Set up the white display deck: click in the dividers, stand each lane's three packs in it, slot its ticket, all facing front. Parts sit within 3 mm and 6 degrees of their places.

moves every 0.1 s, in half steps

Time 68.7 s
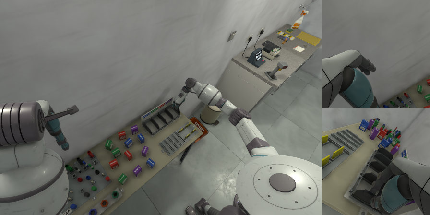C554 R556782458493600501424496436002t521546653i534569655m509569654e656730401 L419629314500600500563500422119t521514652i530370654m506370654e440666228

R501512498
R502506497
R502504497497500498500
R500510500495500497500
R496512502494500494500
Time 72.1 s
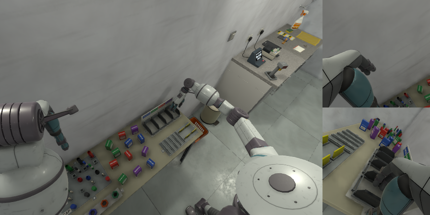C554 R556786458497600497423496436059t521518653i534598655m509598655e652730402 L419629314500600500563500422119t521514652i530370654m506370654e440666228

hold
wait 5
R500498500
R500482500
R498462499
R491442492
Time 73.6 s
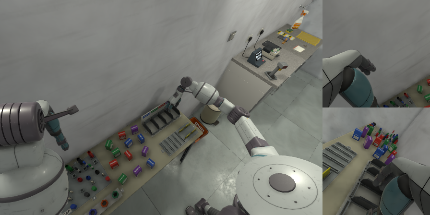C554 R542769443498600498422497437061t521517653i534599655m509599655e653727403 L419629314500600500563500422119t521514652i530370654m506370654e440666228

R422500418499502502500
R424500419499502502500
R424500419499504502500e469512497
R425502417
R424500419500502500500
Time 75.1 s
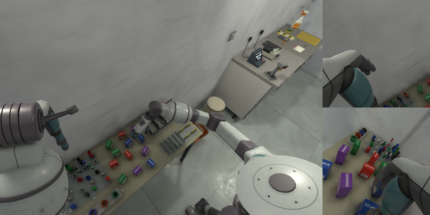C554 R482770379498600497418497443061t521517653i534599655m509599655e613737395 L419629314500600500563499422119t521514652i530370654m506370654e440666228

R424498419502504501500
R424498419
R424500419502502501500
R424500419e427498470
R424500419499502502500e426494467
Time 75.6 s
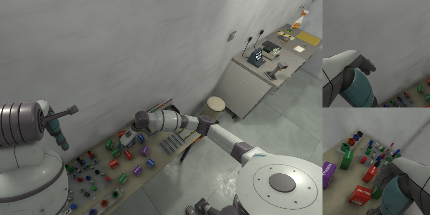C554 R461770357499600498417498444061t521517653i534599655m509599655e593738387 L419629314500600500563499422119t521514652i530370654m506370654e440666228

R424500419499504502500
R424498421
R429500425502502501500
R437502432502502501500
R452508446
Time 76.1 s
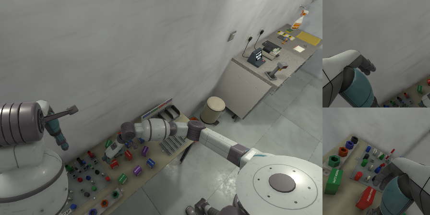C554 R444770339499600498416498446061t521517653i534599655m509599655e574736376 L419629314500600500563500422119t521514652i530370654m506370654e440666228

R468516465
R485512483
hold
hold
hold
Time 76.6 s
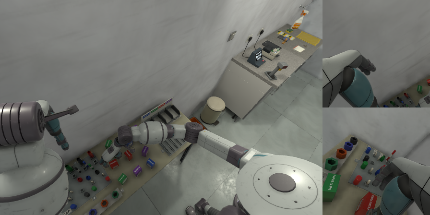C554 R440772334498600498416498446061t521517653i534599655m509599655e570737372 L419629314500600500563500422119t521514652i530370654m506370654e440666228

R497514501500502500500
R496528502
R497536501e504510498
R497532501
R500530500
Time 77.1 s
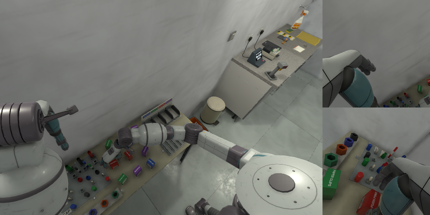C554 R439779334498600498415498447061t521517653i534599655m509599655e571739371 L419629314500600500563500422119t521514652i530370654m506370654e440666228

R500526500
R500516500
hold
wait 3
Rt500503500i500498500m500498500
Rt500506500i500495500m500495500
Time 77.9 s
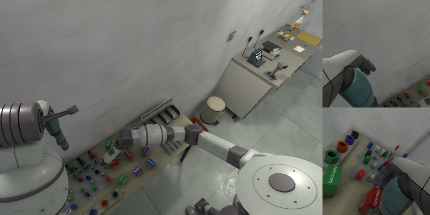C554 R439782334498600498415498447060t521518653i534599655m509599655e571740371 L419629314500600500563500422119t521514652i530370654m506370654e440666228

Rt500506500
Rt500505500i500494500m500495500
Rt500504500i500494500m500495500
Rt500499500i500494500m500495500
Rt500501500i500498500m500499500
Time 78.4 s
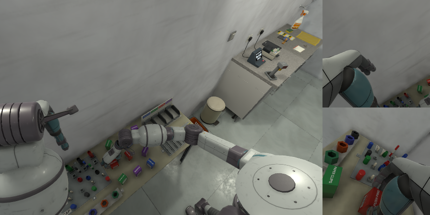C554 R439782334498600498415498447049t521522653i534591655m509592655e571740371 L419629314500600500563500422119t521514652i530370654m506370654e440666228

Rt500506499i500498499m500499499
Rt501511499i500497499m500498499
Rt501512499i499496499m500497499
R500498500i499494499m500495499
R500482500t501511498i499493499m500494499
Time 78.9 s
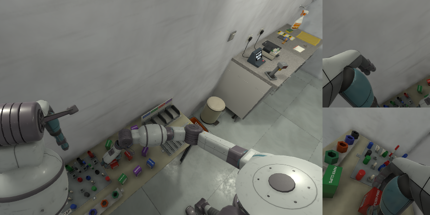C554 R440782334498600498415498447046t521524653i533591655m509592654e571740371 L419629314500600500563500422119t521514652i530370654m506370654e440666228

R500462500
R500440500
R503428502500502500500
R510416514500510500500
R522418526500520500500e520466536
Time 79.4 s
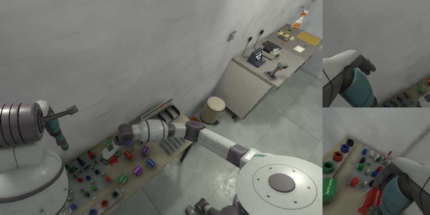C554 R441764336498600498413497451046t521524653i533591655m509591654e570734374 L419629314500600500563500422119t521514652i530370654m506370654e440666228

R534440540500530500500
R540470549500536500500
R542492553498540499500
R541498552500540500500
R540502549500540500500
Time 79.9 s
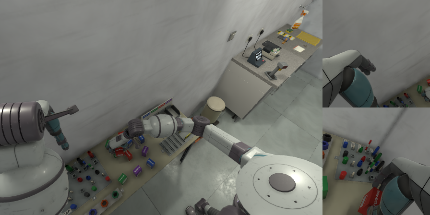C554 R450758348497600499402497480046t521524653i533591655m509591654e582733383 L419629314500600500563500422119t521514652i530370654m506370654e440666228

R541500547500540500500
R540498549500538500500
R542500550501538498500
R542502550501540498500e537504516
R542500550501540498500e535502515
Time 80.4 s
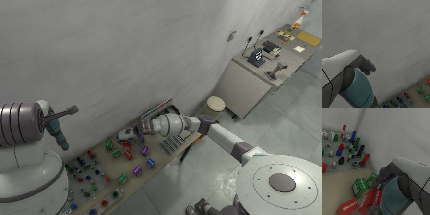C554 R461758361497600500401497516046t521524653i533591655m509591654e594737388 L419629314500600500563500422119t521514652i530370654m506370654e440666228

R542500550501540498500e532504513
R540500549501538498500e530506509
R540500549501538498500e528506508
R539500551501540498500e525504506
R542502550501540498500e523506505
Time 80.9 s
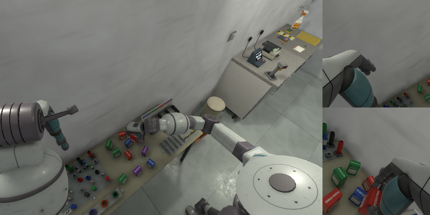C554 R473758375498600501416498554046t521524653i533591655m509591654e602738391 L419629314500600500563500422119t521514652i530370654m506370654e440666228

R541500552501540498500e520504506
R540500549501538498500e518504505
R540502549501538498500e517504503
R542500550501540498500e514502504
R542500550501540498500e512502503
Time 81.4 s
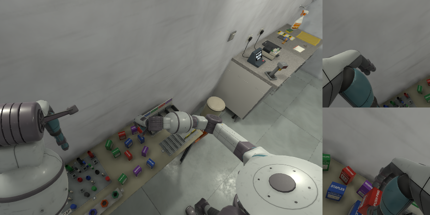C554 R483758388498600501437498578046t521524653i533591655m509591654e608740392 L419629314500600500563500422119t521514652i530370654m506370654e440666228

R539500551501540498500e511502502
R539502551501540498500e508502503
R539502551499540497500e506502502
R542502550499538497500e506502502
R541498552501538498500e506498502
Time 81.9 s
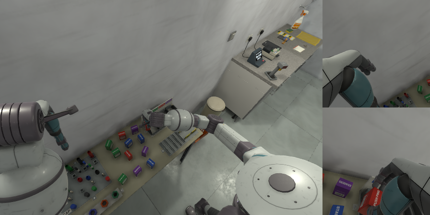C554 R495758402499600501472499596046t521524653i533591655m509591654e611740393 L419629314500600500563500422119t521514652i530370654m506370654e440666228

R542502550501540498500e504500500
R539500551501540498500
R539502551499540497500
R537502550499540497500e505478515
R538500548499538497500e517430541
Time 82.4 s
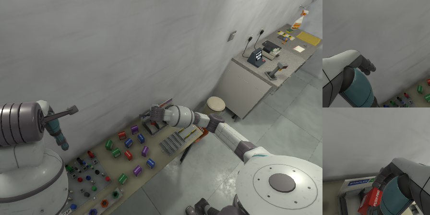C554 R504758414500600501505499600046t521524653i533591655m509591654e612740394 L419629314500600500563500422119t521514652i530370654m506370654e440666228

R541498552501538498500e526396557
R542498553500540500500e525392551
R543502551498540499500e518404540
R543498551498540499500e512414529
R541498552498540499500e509424523
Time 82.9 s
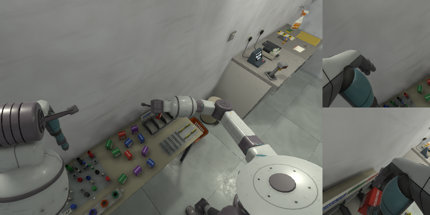C554 R517758429501600501544498590046t521524653i533591655m509591654e618715405 L419629314500600500563500422119t521514652i530370654m506370654e440666228

R539498551498540499500e505434518
R542500550498540499500e503442514
R542500550500538500500e504450509
R538508548500536500500e501466506
R534522540500532500500e498484503
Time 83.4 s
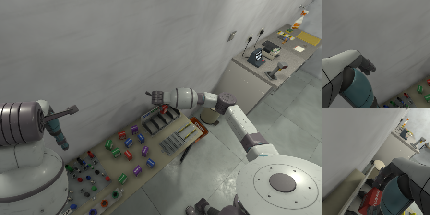C554 R527759442501600500572499569046t521524653i533591655m509591654e619701408 L419629314500600500563500422119t521514652i530370654m506370654e440666228

R522538526499520497500e494492501
R507542511501508498500e493490500
R501528503e496492500
R500510500500500500500
hold
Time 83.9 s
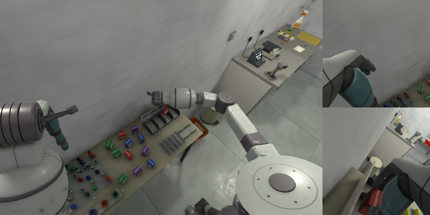C554 R529766445502600500577498564046t521524653i533591655m509591654e618699409 L419629314500600500563500422119t521514652i530370654m506370654e440666228

hold
R494516506e493492500
R490530512499500502500e484486499
R490540512e483498497
R493540507e489512495
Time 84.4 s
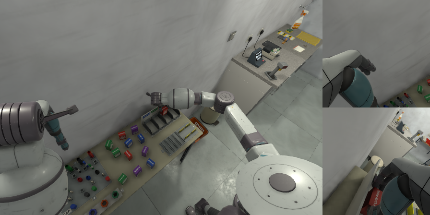C554 R527772447501600499577499564046t521524653i533591655m509591654e616698408 L419629314500600500563500422119t521514652i530370654m506370654e440666228

R496542502e490520496
R499536502e492518497
R499528502
R500522500
R500512500
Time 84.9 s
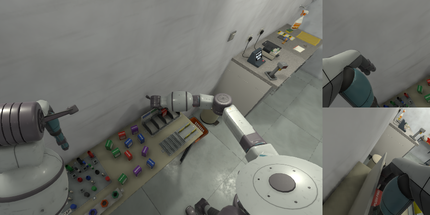C554 R527780447501600500576499564046t521524653i533590655m509590654e614702407 L419629314500600500563500422119t521514652i530370654m506370654e440666228

R500504500
hold
hold
R499502502
hold
R500502500
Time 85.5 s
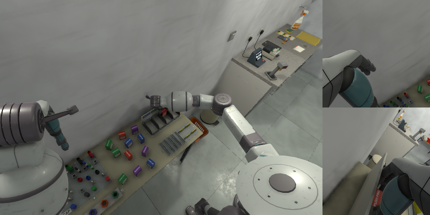C554 R526780447501600500576499564046t521524653i533590655m509590654e614702407 L419629314500600500563500422119t521514652i530370654m506370654e440666228

hold
Rt501509499i500496499m500496499
Rt500504500i500498500m500498500
Rt500499500i500501500m500501500
hold
Ri500501500m500501500
Rt500499500i500501500m500501500
Rt500498500i500502500m500502500
Rt500494500i500507500m500507500
Rt500494500i500507500
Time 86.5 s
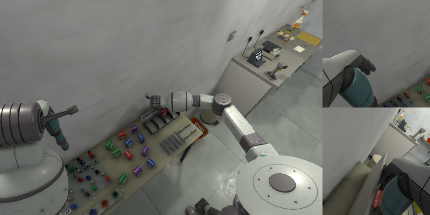C554 R526780447501600500576499564054t521520653i534594655m509595654e614702407 L419629314500600500563500422119t521514652i530370654m506370654e440666228

Rt500497500i500505500
hold
hold
R500498500
R500484500
R499466497
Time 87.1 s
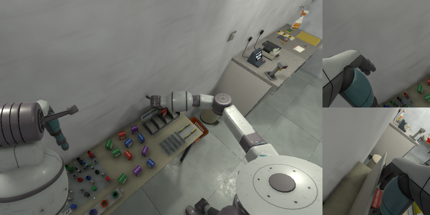C554 R527779447501600500577499564062t521517653i534599655m509599654e614702407 L419629314500600500563500422119t521514652i530370654m506370654e440666228

R492454479500496500500e502472504
R483454456500492500500e492452505
R471466427500488500500e477436502
R463482405498486499500e471450498
R457494392498484499500e459456493
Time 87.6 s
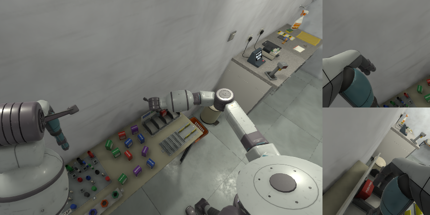C554 R521770433501600500571499570062t521517653i534599655m509599654e611690408 L419629314500600500563500422119t521514652i530370654m506370654e440666228

R457500392499484497500e454466490
R457500392498484499500e449470487
R457500392498484499500e445468482
R457498392500484500500e445474479
R457500392500484500500e443488478
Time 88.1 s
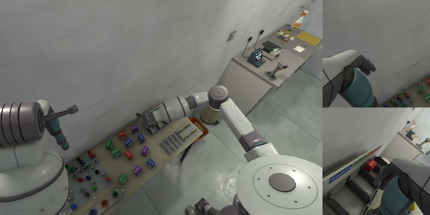C554 R510769405501600501560498580062t521517653i534599655m509599654e598682404 L419629314500600500563500422119t521514652i530370654m506370654e440666228

R458502391498482499500e436476474
R457500392498482499500e432470469
R456496394500484500500e436482467
R459502393498484499500e436500467
R458502398498484499500e439506466
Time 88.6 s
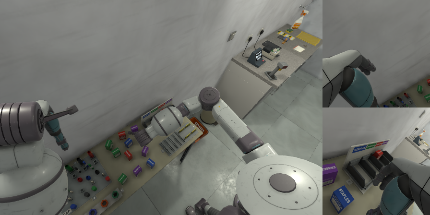C554 R499770376502600502547498588062t521517653i534599655m509599654e581678396 L419629314500600500563500422119t521514652i530370654m506370654e440666228

R462502407500486500500e443506466
R468506428499488502500e455506469
R479516447498492499500
R489514472500496500500
hold
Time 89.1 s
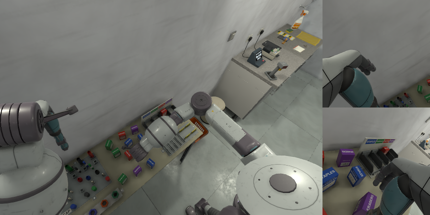C554 R492771359502600502539498592062t521517653i534599655m509599654e570680388 L419629314500600500563500422119t521514652i530370654m506370654e440666228

hold
hold
R498516499
R495532497499498502500
R497538498
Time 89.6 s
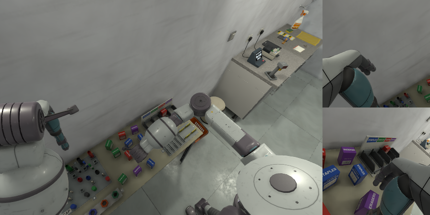C554 R491775358501600502538498592062t521517653i534599655m509599654e570683388 L419629314500600500563500422119t521514652i530370654m506370654e440666228

R499530502
R500518500
hold
hold
hold
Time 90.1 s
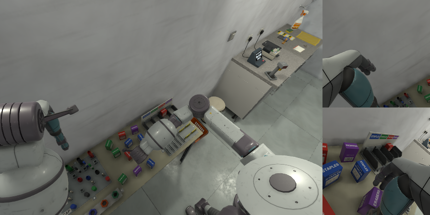C554 R491779358501600502538498593062t521517653i534599655m509599654e569685388 L419629314500600500563500422119t521514652i530370654m506370654e440666228

hold
hold
Rt500505500i500496500m500497500
Rt500506500i500495500m500495500
Rt500506500i500495500m500495500
Rt500504500i500495500m500495500
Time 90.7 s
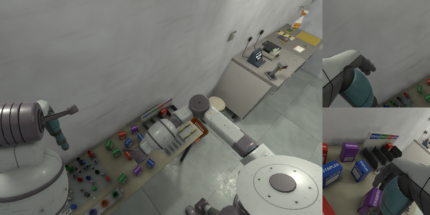C554 R491779358501600501538498593052t521522653i534595655m509595654e569685388 L419629314500600500563500422119t521514652i530370654m506370654e440666228

Rt500504500i500495500m500495500
Ri500495500m500495500
Rt500501500i500499500m500499500
Rt501506499i500498499m500499499
Rt501510498i500497499m500497498
Rt501510498i499496499
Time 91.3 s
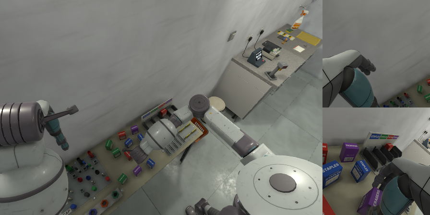C554 R491779358501600501538498593048t521523653i534592655m509592654e569685388 L419629314500600500563500422119t521514652i530370654m506370654e440666228

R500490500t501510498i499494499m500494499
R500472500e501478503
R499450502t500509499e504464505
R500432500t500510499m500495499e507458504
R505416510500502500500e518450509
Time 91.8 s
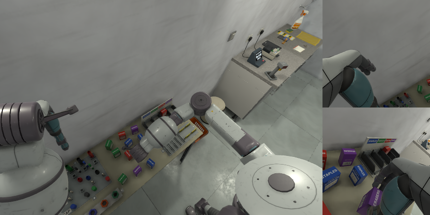C554 R491770358501600502538498593046t521524653i533591654m509591654e570679389 L419629314500600500563500422119t521514652i530370654m506370654e440666228

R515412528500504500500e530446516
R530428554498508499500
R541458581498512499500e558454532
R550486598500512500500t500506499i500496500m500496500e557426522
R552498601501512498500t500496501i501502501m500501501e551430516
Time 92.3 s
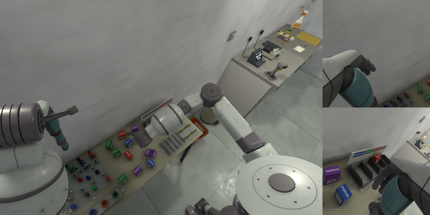C554 R499756374500600501545499589031t522534652i533586654m509586653e582665395 L419629314500600500563500422119t521514652i530370654m506370654e440667228

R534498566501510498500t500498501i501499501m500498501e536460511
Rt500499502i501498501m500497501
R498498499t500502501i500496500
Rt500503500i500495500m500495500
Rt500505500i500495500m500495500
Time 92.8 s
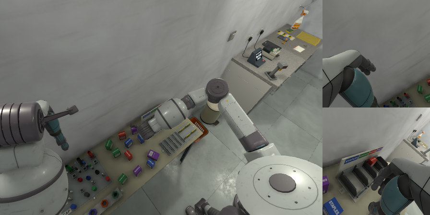C554 R503755382501600501549498587028t522534653i534583655m509582655e587660396 L419629314500600500563500422119t521514652i530370654m506370654e440666228

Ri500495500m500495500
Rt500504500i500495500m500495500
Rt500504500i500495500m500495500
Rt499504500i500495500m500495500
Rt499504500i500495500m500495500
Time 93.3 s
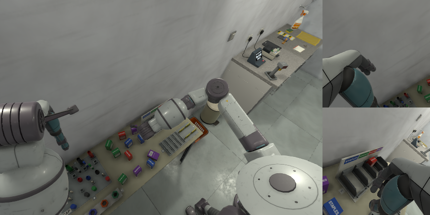C554 R503755382501600502549498587014t522540653i534575655m509574655e587660396 L419629314500600500563500422119t521514652i530370654m506370654e440666228

Rt500505500i500495500m500495500
Rt500505500i500495500m500495500
Rt500505500i500494500m500495500
Rt500499500i500502500m500503500
R501502491500492500500t500494500i500507500m500508500
